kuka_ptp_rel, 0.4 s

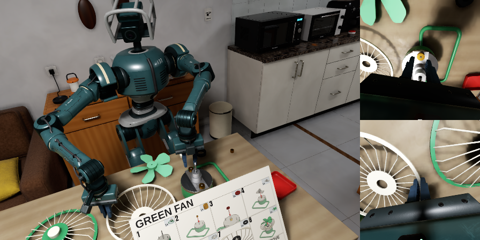R joints 67 63 -77 80 81 -81 47, 489 -434 54, 0 0 -100, -51 -86 0, 5. L joints 94 -12 -110 47 -73 78 -148, 530 -84 121, 0 1 -100, 41 91 0, 28. Torso joints 415. Base. Camera 1121 -482 759, -72 45 -52, 57 81 -9

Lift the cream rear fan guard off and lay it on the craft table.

R: PTP_REL {A1 -1.22, A2 -0.57, A3 -0.23, A4 -0.95, A5 -0.36, A6 1.46, A7 -0.30}
R: GRIP(0.0)
L: PTP_REL {A1 -0.06, A2 -0.07, A3 -0.01, A4 -0.23, A5 0.03, A6 0.04, A7 -0.14}
